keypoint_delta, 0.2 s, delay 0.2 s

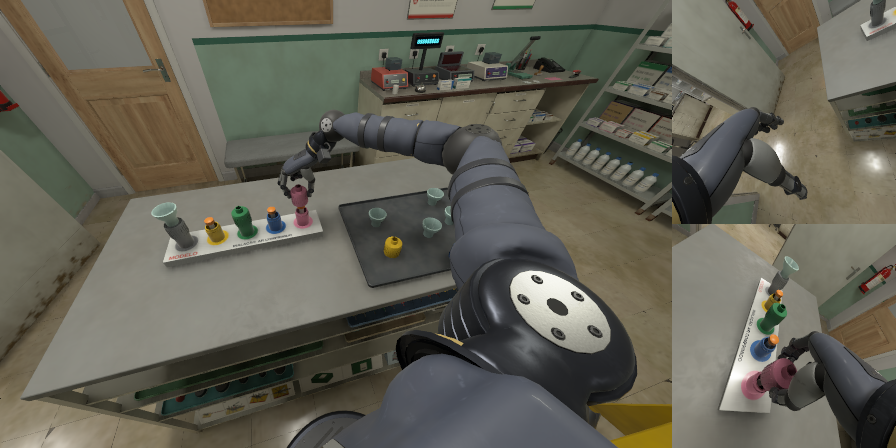R -111 432 567, -1 100 0, -100 -1 3, 42, tips 15 17 124, 24 74 125, 6 75 125, -10 42 56, -22 42 51. L -578 284 -183, 0 100 0, 65 0 -76, 96, tips 15 12 123, 21 -106 124, 4 -106 125, -13 -107 122, -28 -104 102. Base. Head -41 45. Camera 580, 0 70 71, 100 0 0

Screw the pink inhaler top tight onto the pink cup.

R501514497485501502515501501t501514498i499493499m500493498r500500500l500500500 L500500500 B500500500
